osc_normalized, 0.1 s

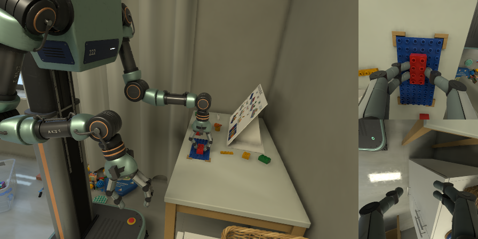R 333 -279 105, 34 -9 -93, 94 10 33, 62, tips 0 -40 146, 12 39 147, -12 39 147. L 487 204 32, 3 1 -100, -100 1 -3, 25, tips 0 20 145, 12 -22 146, -12 -22 146. Base. Camera 517 -717 569, -14 91 -40, 98 18 6

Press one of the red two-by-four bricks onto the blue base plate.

[0.000, 0.000, 0.000, 0.000, 0.000, 0.000, 0.02, 0.000, 0.000, 0.000, 0.000, 0.000, 0.000, 0.000, 0.000, 0.000, 0.000, 0.000, 0.000, 0.000, 0.000, 0.000, 0.83, 0.000, 0.000, 0.000, 0.000, 0.000, 0.000, 0.000, 0.000, 0.000, 0.000, 0.000, 0.000]
